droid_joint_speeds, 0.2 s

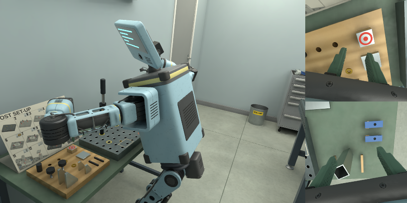R joints 114 94 -79 128 95 -94 27, 344 -437 210, 14 1 -99, 13 -99 1, 82. L joints 101 64 -88 118 84 -87 22, 420 310 90, 0 0 -100, -53 -85 0, 39. Torso joints 458. Base. Camera -402 1018 719, 40 -85 -35, -89 -45 6

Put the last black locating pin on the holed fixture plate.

[0.00, 0.00, 0.00, 0.00, 0.00, 0.00, 0.00, 0.26, -0.09, 0.46, 0.08, -0.29, 0.03, 0.08, -0.74, 0.64, 0.000, 0.000, 0.000, 0.00]
